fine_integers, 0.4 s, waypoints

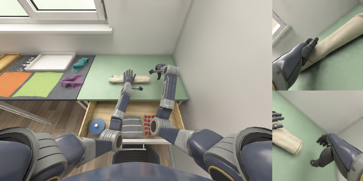R 638 -173 908, 24 1 -97, 97 3 24, 70, tips 15 5 124, 21 89 125, 4 90 125, -13 90 122, -27 88 109. L 664 49 786, 50 -1 -86, -86 -1 -50, 31, tips 57 -103 76, 27 -143 97, 4 -154 102, -18 -144 98, -40 -123 85. Base. Head 0 54. Camera 105 0 1426, 58 0 -81, 0 -100 0
63824,-17340,90753,20604,21249,2614,6993,1454,464,12397,2135,8946,12511,362,8968,12516,-1290,8994,12174,-2695,8803,10947,66379,4874,78601,-19329,19251,-5361,3090,5658,-10256,7612,2694,-14325,9657,393,-15367,10166,-1776,-14374,9767,-4006,-12302,8539,0,0,0,-2,9484

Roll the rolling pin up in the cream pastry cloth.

63780,-17398,90696,20608,21307,2606,7022,1459,450,12395,2131,8967,12510,366,8989,12518,-1286,9015,12174,-2820,9131,10845,68379,4874,78601,-19289,19240,-5252,3222,5767,-10234,7641,2665,-14312,9664,387,-15379,10152,-1789,-14405,9737,-4014,-12299,8546,36,19,2,-3,9478
